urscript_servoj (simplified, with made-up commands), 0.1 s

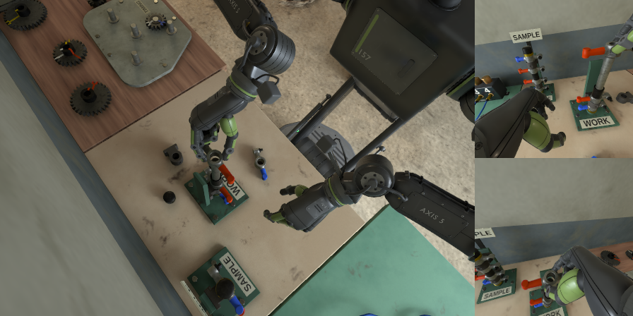R joints 103 30 -87 104 60 -83 119, 562 -49 255, 26 44 -86, 84 -55 -2, 14, tips 15 27 124, 15 66 125, 6 45 63, -10 42 56, -22 42 51. L joints 92 49 -94 123 48 -62 108, 492 90 137, 11 -47 -88, -98 -21 -1, 30, tips 15 -15 124, 15 -78 125, 6 -43 74, -10 -40 66, -21 -39 60. Torso joints 405. Camera 688 134 796, -27 -26 -93, -78 62 6
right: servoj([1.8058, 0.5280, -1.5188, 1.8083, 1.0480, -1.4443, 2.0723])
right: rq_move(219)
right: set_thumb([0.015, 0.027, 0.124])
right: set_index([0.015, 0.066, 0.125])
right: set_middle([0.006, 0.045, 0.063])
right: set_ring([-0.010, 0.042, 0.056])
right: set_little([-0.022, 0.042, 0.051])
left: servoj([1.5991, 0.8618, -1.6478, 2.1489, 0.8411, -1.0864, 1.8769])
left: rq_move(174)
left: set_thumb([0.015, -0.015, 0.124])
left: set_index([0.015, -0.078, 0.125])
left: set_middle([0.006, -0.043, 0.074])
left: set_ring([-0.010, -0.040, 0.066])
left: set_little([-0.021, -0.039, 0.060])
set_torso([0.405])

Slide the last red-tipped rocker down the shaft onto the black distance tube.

right: servoj([1.7841, 0.5365, -1.5239, 1.8217, 1.0276, -1.4286, 2.0830])
right: rq_move(255)
right: set_thumb([0.016, 0.041, 0.120])
right: set_index([0.017, 0.053, 0.121])
right: set_ring([-0.010, 0.043, 0.056])
left: rq_move(175)
left: set_thumb([0.015, -0.016, 0.124])
